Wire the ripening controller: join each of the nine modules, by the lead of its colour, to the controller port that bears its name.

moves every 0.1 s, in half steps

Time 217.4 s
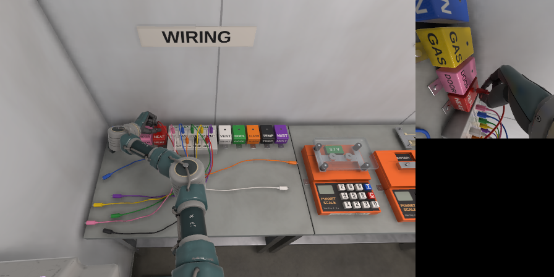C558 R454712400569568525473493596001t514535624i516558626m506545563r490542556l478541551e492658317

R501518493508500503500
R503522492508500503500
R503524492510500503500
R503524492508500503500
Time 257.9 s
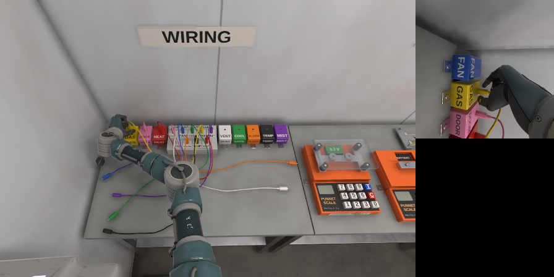C558 R423714400546571553428494569013t514527624i516566625m506544569r490540561l478539556e487661316

Rm500499504r500500502
Rt501500500m500499504r500500502
Rm500500502r500500502l500500502
R498496494m500501502r500500502
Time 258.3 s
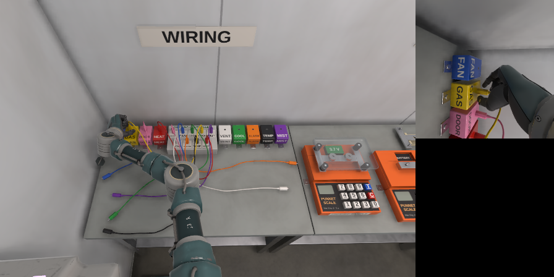C558 R423714400546571553428494569013t515527624i515566625m507543573r490540564l478539559e487661316

R489482485r500500502
R480466473r500500502
R473448466494502507500
R473438461486502514500
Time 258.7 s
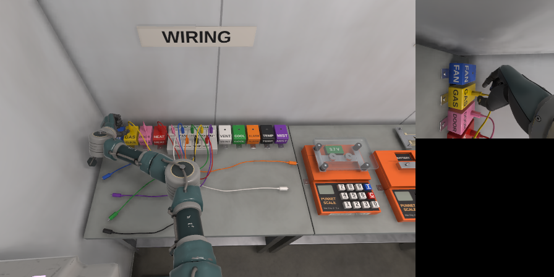C558 R418706395543574551429494570013t515527624i515566625m507543574r490540566l478539560e488659316

R481442465480502521500e518470512
R491454467476502525500e528462515
R498466468473504528500e535470512
R500474468472504531500
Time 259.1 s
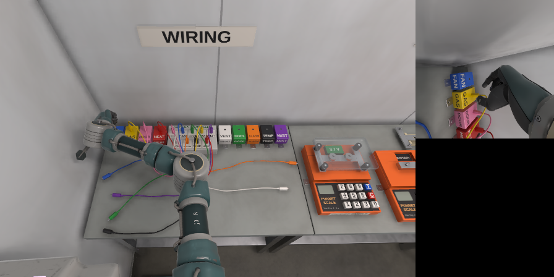C558 R416698388529589536431493572013t515527624i515566625m507544574r490540566l478539560e494653319

R502482467474504530500
R503490464473504528500
R505496464473502528500
R505498464474502530500
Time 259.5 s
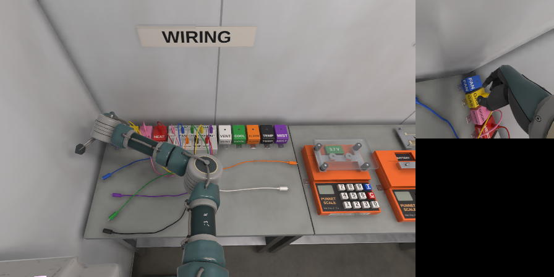C558 R416696380509598517435493575013t515527624i515566625m507544574r490540566l478539560e502656319

R506504463474504530500
R506508463473504528500
R506512463473502528500
R506516463473502528500
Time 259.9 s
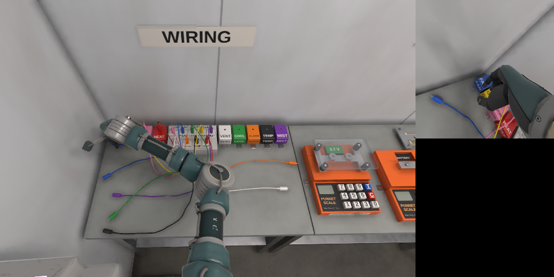C558 R417698371487599498438494578013t515527624i515566625m507544574r490540566l478539560e509662316

R506520463474504530500
R505524464474504530500
R503528464475504528500
R503532464475502528500
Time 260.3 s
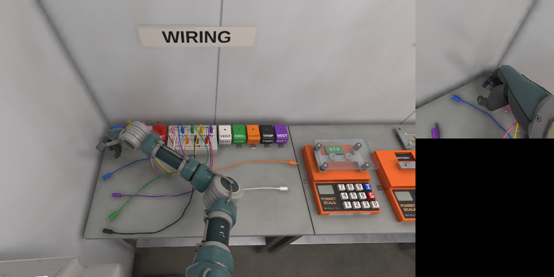C558 R417703364467592481442496581013t515527624i515566625m507544574r490540566l478539560e516671311

R501536465474502530500
R497542467474504530500
R493548468475504528500
R489550472478502524500
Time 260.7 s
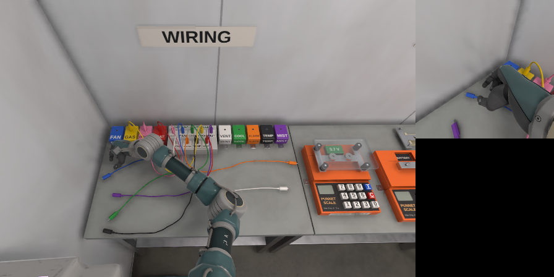C558 R416711356448578465444499583013t515527624i515566625m507544574r490540566l478539560e519682303

R486544477485502517500
R487532484
R492518490498500501500
R496506495
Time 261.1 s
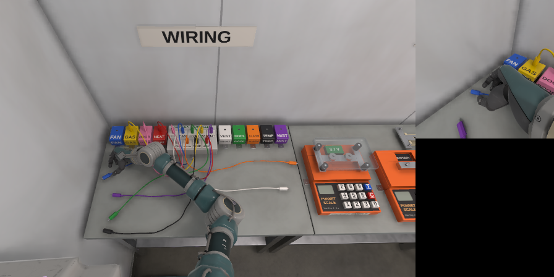C558 R414717354443573462444500583013t515527624i515566625m507544574r490540566l478539560e518687300

R499500498500500500500
hold
R497502497
R482512492
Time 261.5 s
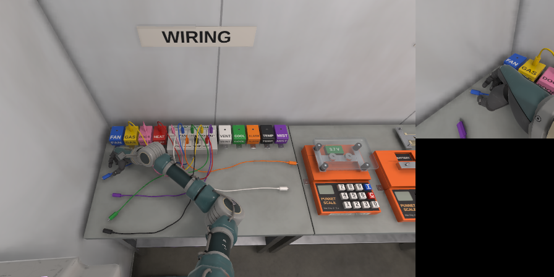C558 R413717353443573462444500583013t515527624i515566625m507544574r490540566l478539560e518687299

R468524490
R462534487500500500500
R469538487
R478534489
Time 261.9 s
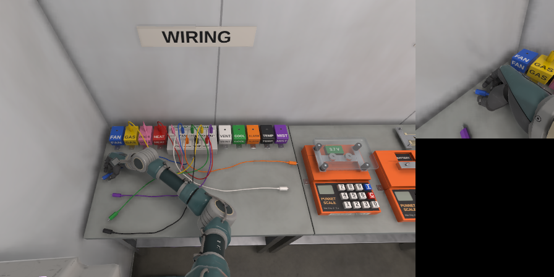C558 R407725351443573462444500583013t515527624i515566625m507544574r490540566l478539560e513690298

R488526492
R494514496
hold
R498506496t499504499i500496499r500500499
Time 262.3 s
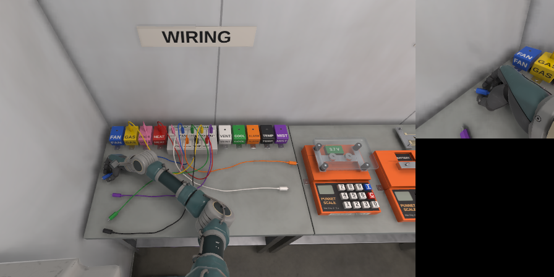C558 R406726351443573462444500583013t516527624i516566625m507544574r490540566l478539560e511691298

Rt499510498i501490498m500500497r500500497l501501498
Rt500516496i502484495
R499502498t500519494i502482493m500500497r500500497l501500497
R499498498t500517494i502484494m500500497r500500497l501500498
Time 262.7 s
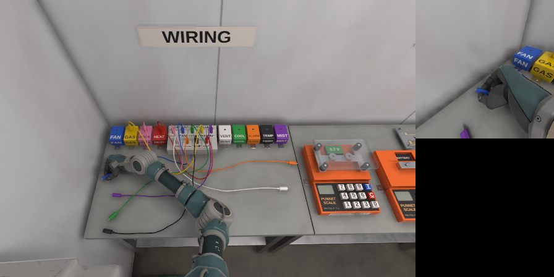C558 R406727351443573462444500583002t517534623i516558623m507544571r490540563l479539557e511691298

Rm500500497r500500497l500500498
Rt500514496i502487496m500500497r500500497l500500498
R499498498t499508498i501493498m500500497r500500497l500500498
Rt499506499i501494499m500500497l500501498
